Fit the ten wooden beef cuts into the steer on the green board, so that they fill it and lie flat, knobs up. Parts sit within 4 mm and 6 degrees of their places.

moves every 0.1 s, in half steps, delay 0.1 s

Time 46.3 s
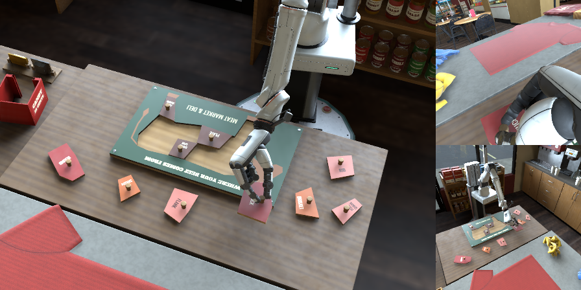C551 R533848487530567432408501460003t521548676i523581678m509564589r485561579l469559572e563730609

R492498522500526503500
R490496521499528502500
R491498524500528500500
R489498525500530500500
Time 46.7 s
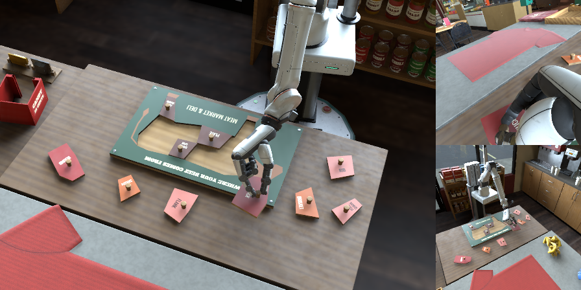C551 R530848492516567428402500479003t521549676i523581678m509564589r485561579l469559572e568728610

R490498528500532503500t503514496
R488498529500536503500
R488498529499536502500
R488498529499536502500
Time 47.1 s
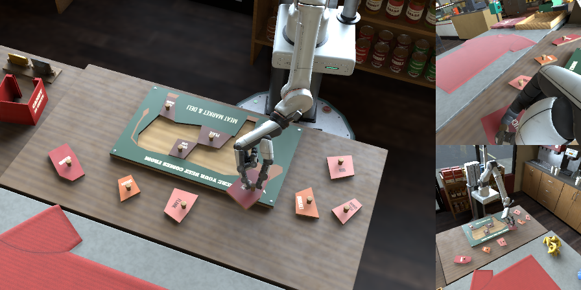C551 R527848498499567426400500502003t521548676i523581678m509564589r485561579l469559572e572727610

R485498530502540501500
R487498528502540501500
R488498529502538501500
R487498531500538503500
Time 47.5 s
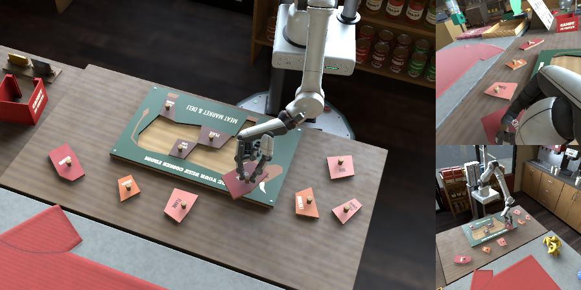C551 R524848505479567429404501529003t522548676i523581678m509564589r485561579l469559572e576729608

R485498530500540503500
R487500528500540503500
R487498528499538502500
R487496528500538500500
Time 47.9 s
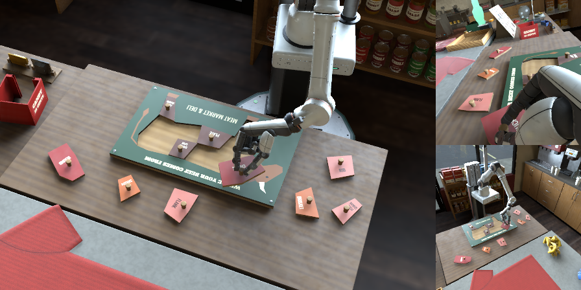C551 R520849513459567438417500555003t522548676i523581678m509564589r485561579l469559572e579732604

R485498527502538501500
R484500526500538503500
R482502527499538502500
R484506526499538502500
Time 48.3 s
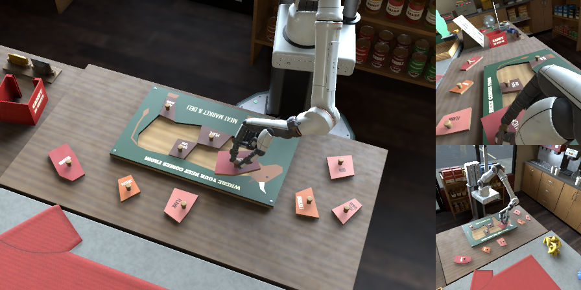C551 R516849520444567452435500576003t522548677i523581678m509564589r485561579l469559572e579736599

R485514524500536503500
R487524518502528501500
R490530512500518500500
R494522508499510502500
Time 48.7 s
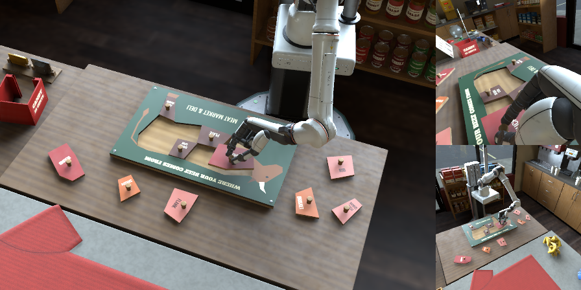C551 R513852526434567468456500590003t522548677i523581678m509564589r485561579l469559572e578743593

R496510505
R499502502500500500500
hold
hold
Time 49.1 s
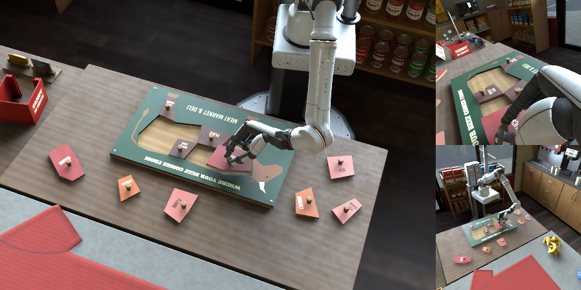C551 R512855527432567470460500592003t522548677i523581678m509564589r485561579l469559572e577746591

hold
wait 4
R499502504498502493500
R499506510496502486500
R498508509498502490500
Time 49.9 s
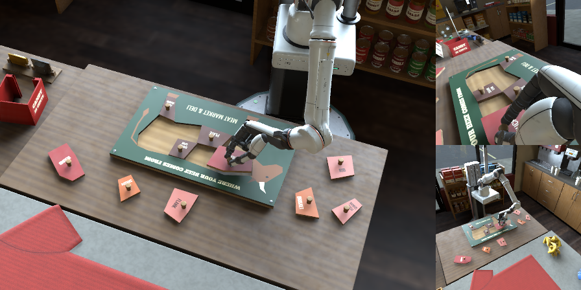C551 R512856527434569470461502592003t522548677i523581678m509564589r485561579l469559572e577745591

R499508504
R502508501
R500504503
R497502503
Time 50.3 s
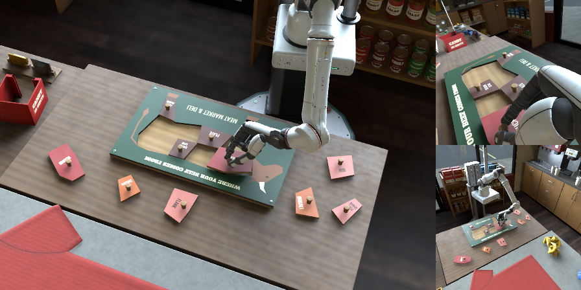C551 R512859528436571470461504592003t522548677i523581678m509564589r485561579l469559572e576745592

R497502503
R499504502
R500506503
R500506500
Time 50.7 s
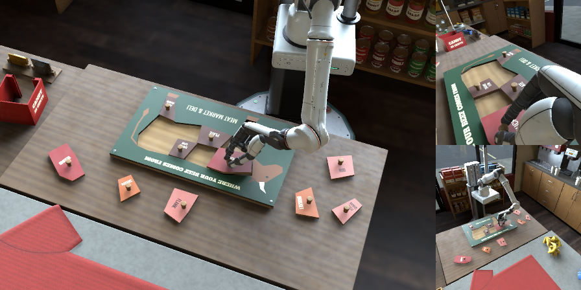C551 R512860528436571470461504592003t522548677i523581678m509564589r485561579l469559572e575746591

R503506497501498498500
R503504497
R502502501
hold
